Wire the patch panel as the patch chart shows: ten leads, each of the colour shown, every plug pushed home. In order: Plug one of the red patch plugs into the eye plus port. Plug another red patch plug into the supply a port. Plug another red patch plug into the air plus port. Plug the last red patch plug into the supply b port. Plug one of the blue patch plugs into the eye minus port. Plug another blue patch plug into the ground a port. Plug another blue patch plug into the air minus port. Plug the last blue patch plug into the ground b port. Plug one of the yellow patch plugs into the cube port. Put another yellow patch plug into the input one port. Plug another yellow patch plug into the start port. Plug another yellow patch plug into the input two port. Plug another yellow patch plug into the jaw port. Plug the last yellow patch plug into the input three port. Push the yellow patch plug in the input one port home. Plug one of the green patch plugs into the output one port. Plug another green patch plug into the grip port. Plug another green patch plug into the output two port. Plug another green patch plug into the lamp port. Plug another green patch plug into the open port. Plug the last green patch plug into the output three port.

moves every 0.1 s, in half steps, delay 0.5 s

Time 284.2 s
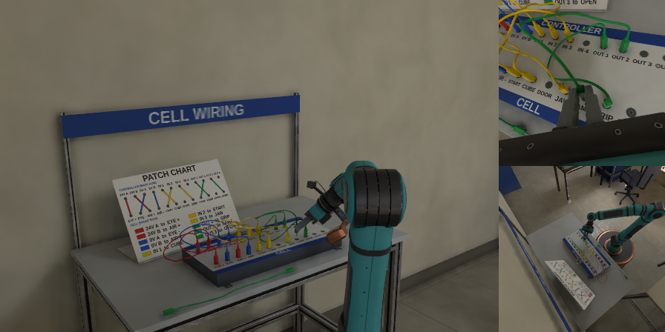C514 R533653636436571530542500591011

R501510498
R501506498
hold
hold
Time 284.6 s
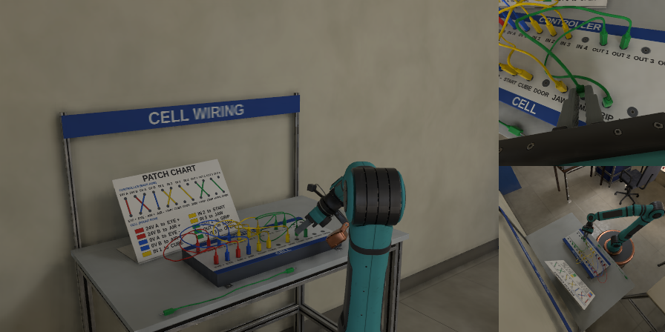C514 R534656636436571530542500591011

hold
R501504498
R501510498
R501516498
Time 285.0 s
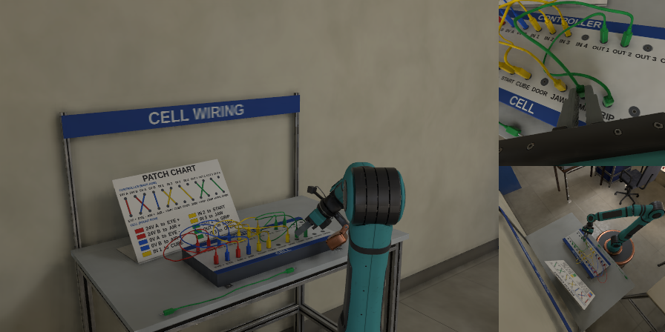C514 R534657636436571530542500591011

R501518498
R501516498
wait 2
R501502498
R501496498
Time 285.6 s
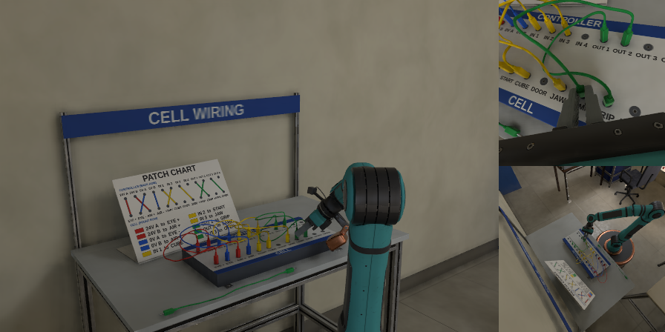C514 R534659636436570530542500591011

R501494498
hold
hold
R501496498500500500514
R501498498500500500512
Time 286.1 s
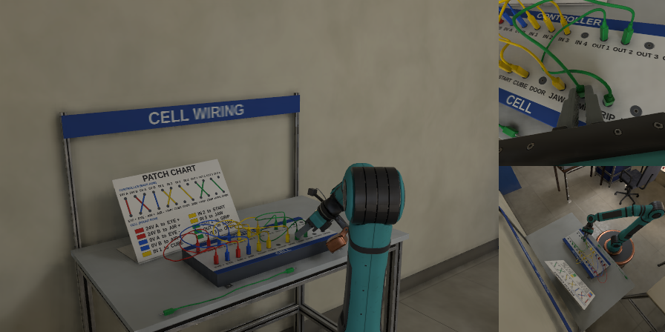C514 R534659636436570530542500591011

hold
hold
hold
hold
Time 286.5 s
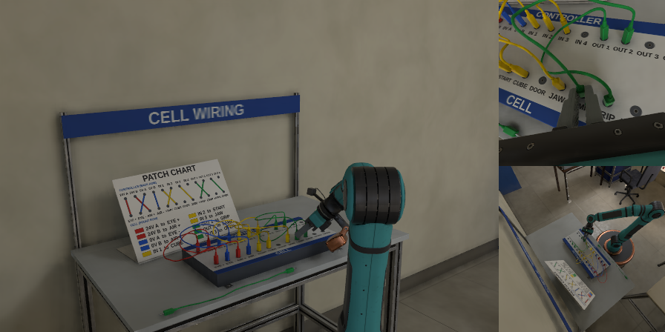C514 R534659636436571530542500591015

hold
hold
R514478492
R524454484500498500500
